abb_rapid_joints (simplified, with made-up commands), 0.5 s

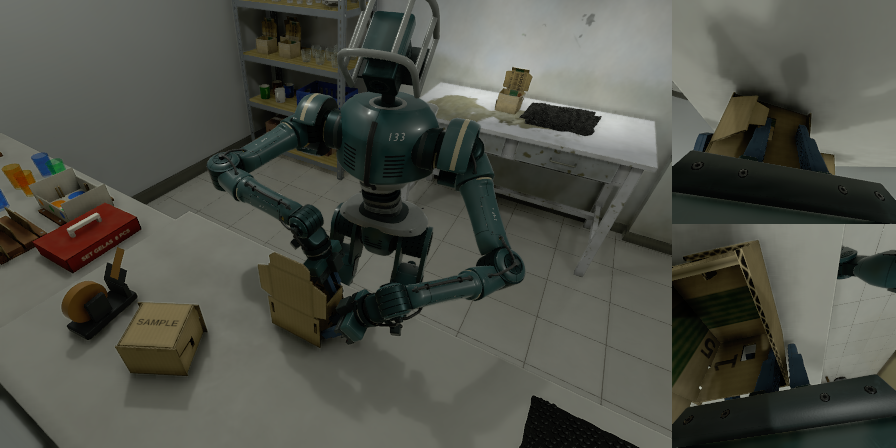R joints 83 22 -90 99 88 -68 -10, 428 38 72, 0 36 -93, -100 6 2, 13. L joints 53 33 -55 87 89 -72 -48, 508 63 44, 1 -66 -75, 100 4 -2, 35. Torso joints 491. Base. Camera 1003 312 782, -71 -34 -62, -43 90 0
T_ROB_R: MoveAbsJ [82.6,21.8,-89.7,99.1,87.7,-68.1,-10.1], v10, fine, tool0;
T_ROB_R: g_MoveTo 12.5;
T_ROB_L: MoveAbsJ [53.0,33.0,-54.6,86.9,89.3,-71.8,-48.3], v10, fine, tool0;
T_ROB_L: g_MoveTo 34.8;
Set_torso [490.8];
Set_base [0.0,0.0,0.0];

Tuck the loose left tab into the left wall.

T_ROB_R: MoveAbsJ [82.3,23.1,-89.4,99.9,88.1,-68.0,-10.7], v20, fine, tool0;
T_ROB_L: MoveAbsJ [53.0,33.0,-54.6,86.9,89.4,-71.8,-48.3], v10, fine, tool0;
